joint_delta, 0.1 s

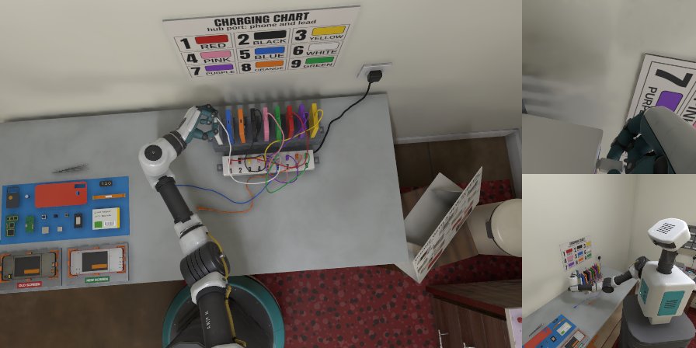R joints 37 18 44 -60 -75 28, 496 -576 996, -53 -70 -48, 74 -66 15, 0, tips 13 39 103, 18 58 108, 7 45 63, -10 43 56, -22 42 51. Torso joints 430. Base. Camera 166 -430 2091, 13 -11 -99, -70 -71 -1

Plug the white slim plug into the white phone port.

R504498497501497491501t506514493i504483490m500500500r500500500l500500501
